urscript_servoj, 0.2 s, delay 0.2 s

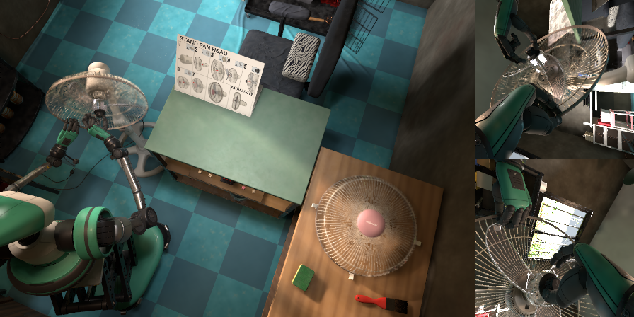R joints 23 18 -13 104 98 -19 -135, 653 -107 852, 99 8 -12, -1 87 49, 49, tips 14 13 124, 24 77 126, 6 78 126, -10 40 66, -21 39 59. L joints 56 32 -73 75 -104 -33 103, 695 59 728, 98 -2 -21, -10 81 -57, 0, tips 15 -41 124, 21 -53 125, 4 -58 123, -12 -56 119, -27 -56 108. Torso joints 141. Base. Camera -33 -724 2259, 28 -3 -96, -10 -99 0
servoj([0.4026, 0.3171, -0.2298, 1.8108, 1.7069, -0.3402, -2.3521]) # right
rq_move(124) # right
set_thumb([0.014, 0.013, 0.124]) # right
set_index([0.024, 0.077, 0.126]) # right
set_middle([0.006, 0.078, 0.126]) # right
set_ring([-0.010, 0.040, 0.066]) # right
set_little([-0.021, 0.039, 0.059]) # right
servoj([0.9786, 0.5532, -1.2723, 1.3157, -1.8102, -0.5802, 1.8043]) # left
rq_move(255) # left
set_thumb([0.015, -0.041, 0.124]) # left
set_index([0.021, -0.053, 0.125]) # left
set_middle([0.004, -0.058, 0.123]) # left
set_ring([-0.012, -0.056, 0.119]) # left
set_little([-0.027, -0.056, 0.108]) # left
set_torso([0.141])
set_base([0.000, 0.000, 0.0000])

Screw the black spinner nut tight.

servoj([0.4624, 0.3668, -0.3208, 1.8476, 1.5088, -0.2519, -2.1005]) # right
rq_move(139) # right
set_thumb([0.016, 0.019, 0.125]) # right
set_index([0.024, 0.077, 0.125]) # right
set_ring([-0.010, 0.041, 0.066]) # right
servoj([0.9758, 0.5521, -1.2673, 1.3193, -1.8019, -0.5751, 1.7942]) # left
set_thumb([0.021, -0.071, 0.109]) # left
set_index([0.020, -0.034, 0.115]) # left
set_middle([0.004, -0.056, 0.123]) # left
set_ring([-0.012, -0.054, 0.119]) # left
set_base([0.000, 0.000, -0.0003])
